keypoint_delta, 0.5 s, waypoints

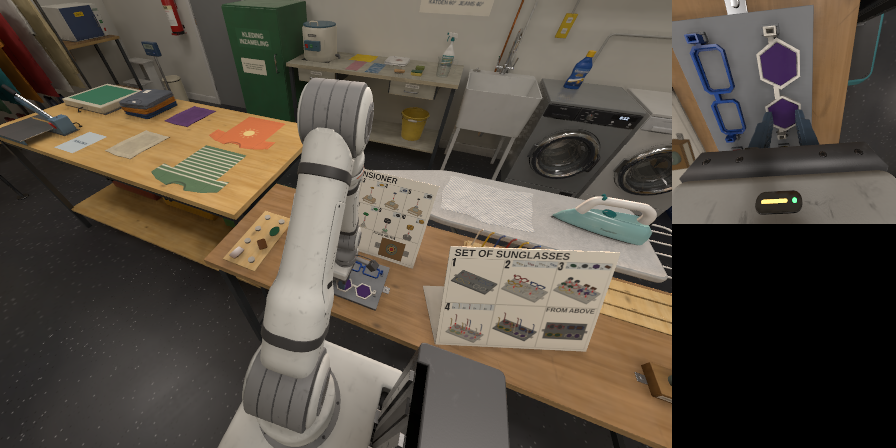R 28 747 460, 0 100 0, -39 0 -92, 31. Base. Head -69 46. Camera 1634, 0 72 69, 100 0 0

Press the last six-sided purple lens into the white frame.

R501503501493501487503500509 B500500500
